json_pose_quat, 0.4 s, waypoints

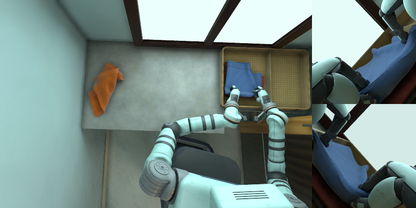R 541 -180 803, 35 19 -92, 84 37 39, 4, tips 14 27 105, 18 42 105, 3 45 104. L 518 -68 804, 40 -3 -92, -92 -1 -40, 3, tips 12 -27 104, 19 -42 105, 2 -44 104. Base. Camera 225 282 1989, 11 2 -99, 24 -97 0
{"right": {"position": [0.541, -0.180, 0.803], "rotation": [0.096, 0.533, 0.821, 0.178], "gripper": 0.004, "thumb": [0.014, 0.027, 0.105], "index": [0.018, 0.042, 0.105], "middle": [0.003, 0.045, 0.104]}, "left": {"position": [0.518, -0.068, 0.804], "rotation": [0.134, -0.693, 0.691, -0.156], "gripper": 0.003, "thumb": [0.012, -0.027, 0.104], "index": [0.019, -0.042, 0.105], "middle": [0.002, -0.044, 0.104]}, "base": [0.000, 0.000, 0.000]}

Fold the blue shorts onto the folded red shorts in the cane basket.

{"right": {"position": [0.537, -0.181, 0.797], "rotation": [0.086, 0.536, 0.823, 0.167], "gripper": 0.000, "thumb": [0.018, 0.062, 0.086], "index": [0.014, 0.016, 0.091], "middle": [0.004, 0.036, 0.099]}, "left": {"position": [0.514, -0.069, 0.797], "rotation": [0.121, -0.696, 0.693, -0.147], "gripper": 0.000, "thumb": [0.017, -0.061, 0.086], "index": [0.014, -0.016, 0.090], "middle": [0.004, -0.036, 0.100]}}
